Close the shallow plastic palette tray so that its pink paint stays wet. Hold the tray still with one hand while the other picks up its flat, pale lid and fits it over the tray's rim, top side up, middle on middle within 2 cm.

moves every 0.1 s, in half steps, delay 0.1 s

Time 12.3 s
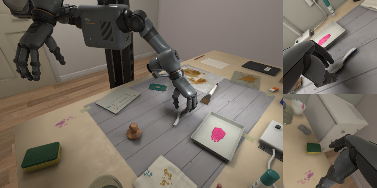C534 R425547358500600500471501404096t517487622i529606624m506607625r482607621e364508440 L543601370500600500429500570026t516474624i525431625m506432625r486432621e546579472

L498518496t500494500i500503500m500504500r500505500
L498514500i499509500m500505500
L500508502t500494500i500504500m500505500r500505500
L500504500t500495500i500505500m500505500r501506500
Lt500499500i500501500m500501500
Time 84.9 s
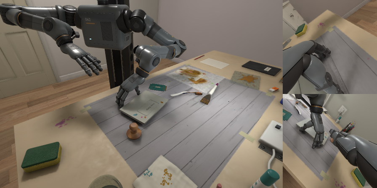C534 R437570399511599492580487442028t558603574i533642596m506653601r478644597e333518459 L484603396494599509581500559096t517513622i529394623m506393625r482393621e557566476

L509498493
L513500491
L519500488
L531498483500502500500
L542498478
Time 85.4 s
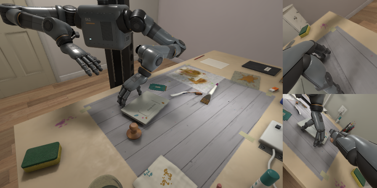C534 R437570399511599492580487442028t558603574i533642596m506653601r478644597e333518459 L486603393492600506581503559096t517513622i529394623m506393625r482393621e557566478

L554498473500502500500
L561498468500502500500
L565498464500502500500
L565498464500502500500
L565498464500504500500
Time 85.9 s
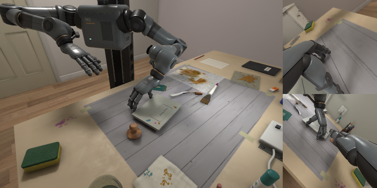C534 R437570399511599492580487442028t558603574i533642596m506653601r478644597e333518459 L501603386493600506582502558096t517513622i529394623m506393625r482393621e558565476

L565498466
L563498466500502500500
L563498466500502500500
L565498466
L565498466500502500500
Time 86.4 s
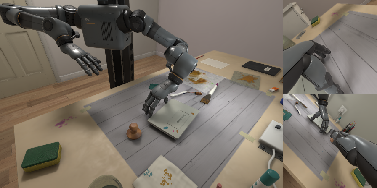C534 R437570399511599492580487442028t558603574i533642596m506653601r478644597e333518459 L519602376493599507583502555096t517513622i529394623m506393625r482393621e558563470

L565498466
L563498464498502500500
L563500466498502500500
L563500466500504500500
L565498466
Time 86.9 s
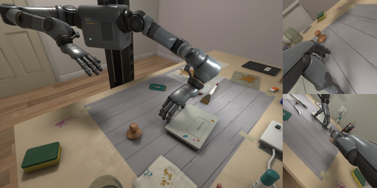C534 R437570399511599492580487442028t558603574i533642596m506653601r478644597e333518459 L536602367492599507584503554096t517513622i529394623m506393625r482393621e557561461

L563498466
L553500471500502498500
L544498476
L531498483
L519500490
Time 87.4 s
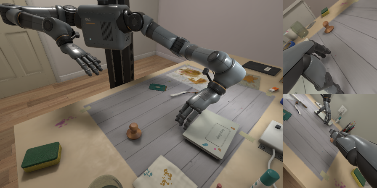C534 R437570399511599492580487442028t558603574i533642596m506653601r478644597e333518459 L553602358493599507586502552096t517513622i529394623m506393625r482393621e554556447

L510500495498500500500
hold
L500500500500500500500
hold
hold
hold
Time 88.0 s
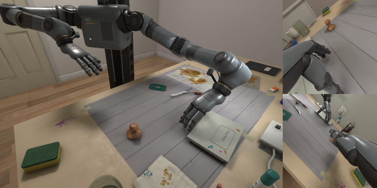C534 R437570399511599492580487442028t558603574i533642596m506653601r478644597e333518459 L554602357493600507586502551096t517513622i529394623m506393625r482393621e554555446

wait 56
L487494513
L479486530500496500500t500491502i500502501m500503500r500503500
L486484542500484498500t500485502i499508502m500508500r501509500
L499484548500472496500t500483501i499511501m500511499r501512500e530500583
L507488550500466496500t500488500i499511500m500511500r501512500e527498588
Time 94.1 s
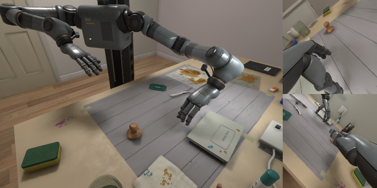C534 R437570399511599492580487442028t558603574i533642596m506653601r478644597e333518459 L552599365494600506579501561081t517499624i528403626m506401625r483402621e559557460

L509488549500464496500t500489500i499507499m500512500r501512500
L509490547500466498500t500487500i499507499m500512500r501512500
L511488547500466498500t500486500i499510500m500512500r501512500
L511488547500466496500t500488500i499511500m500512500r501512500
L511490547500466496500t500491500i499511500m500512500r501512500
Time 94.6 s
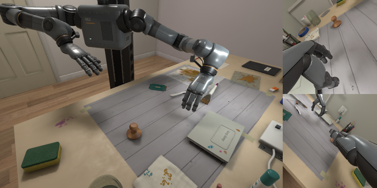C534 R437570399511599492580487442028t558603574i533642596m506653601r478644597e333518459 L554596377495600503558500581049t517482624i527416625m506418625r484419621e561557478

L509490547500466496500t500499500i499511500m500512500r501510500
L509490547500466496500t500498500m500505500r500505500
L509490547500466496500t500498500i499506500m500504500r500503500
L511490547500466498500t500498499i500502499
L511490549500466498500t500494499i500504499m500504499
